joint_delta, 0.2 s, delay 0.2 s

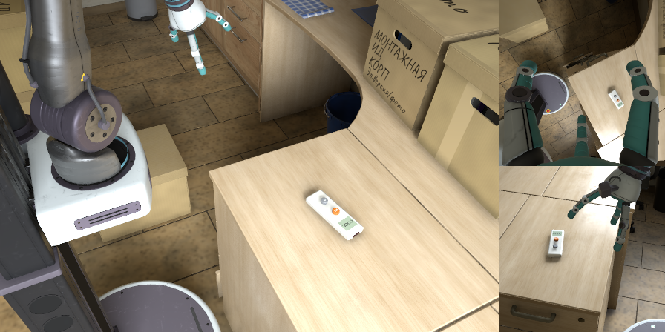R joints -35 4 126 26 87, 338 198 347, 34 23 -91, 61 -79 2, 119, tips 0 -69 123, 59 34 123, -59 34 123. Torso joints 680. Camera 78 -606 802, 30 65 -70, 91 -42 1

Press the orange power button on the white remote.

R499500500500501452t500545507i477487507m523487507
